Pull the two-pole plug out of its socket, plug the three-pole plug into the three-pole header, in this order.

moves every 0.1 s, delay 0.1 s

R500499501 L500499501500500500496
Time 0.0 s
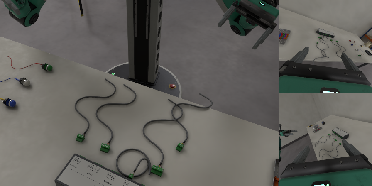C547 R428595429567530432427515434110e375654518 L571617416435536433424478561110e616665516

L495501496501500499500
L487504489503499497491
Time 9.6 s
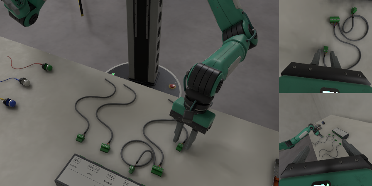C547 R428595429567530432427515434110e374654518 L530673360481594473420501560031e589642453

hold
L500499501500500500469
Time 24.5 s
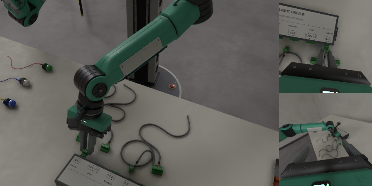C547 R427595429567530432427515434110e374654519 L461668352485594470411500545014e538595430

L500499499499500501500
hold
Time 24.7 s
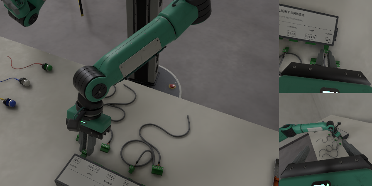C547 R427595429567530432427515434110e374654519 L461668352485594470411500545014e538596430

hold
L499499497498500501500
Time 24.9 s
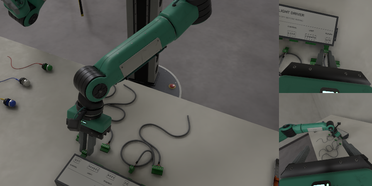C547 R427595429567530432427515434110e374654519 L461668352485594469411500545014e538596430

L498500495497500501500
L498500494497499502500
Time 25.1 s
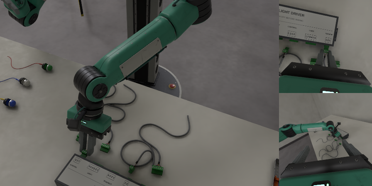C547 R427595429567530432427515434110e374654519 L461668351485594469411500545014e538596430

L497501493497499502500
L497501492
